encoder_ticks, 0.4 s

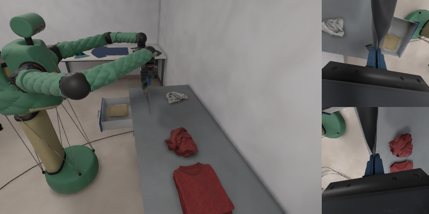R joints 112 47 -103 95 104 -92 137, 825 -279 1283, 0 0 -100, 100 0 0, 2. L joints 98 35 -83 94 97 -100 150, 823 112 1282, 0 0 -100, -100 0 0, 2. Torso joints 783. Base. Camera 655 -1284 1814, 21 78 -58, 97 -22 5
3322,2585,878,3131,3234,1004,3602,2,3163,2442,1100,3115,3147,906,3756,2,783,0,0,2048

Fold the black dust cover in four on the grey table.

3305,2642,869,3237,3200,1042,3650,0,3133,2479,1088,3226,3115,950,3822,0,783,0,0,2048
